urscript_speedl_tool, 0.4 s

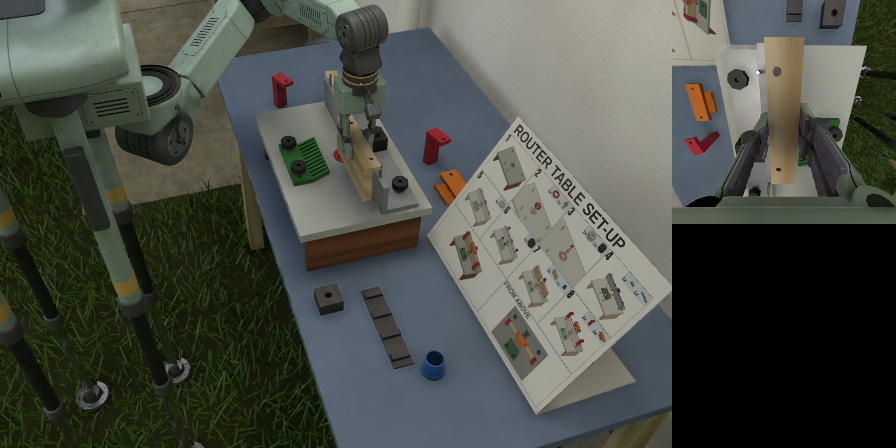R 46 791 1003, 0 100 0, -95 0 -30, 31. Base. Camera 1030, 0 71 70, 100 -1 0

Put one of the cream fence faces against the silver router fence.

speedl(in_tool([-0.004, -0.038, 0.006, 0.01, -0.02, 0.00]), a=5)
rq_move(209)
set_base([0.000, 0.000, 0.000])
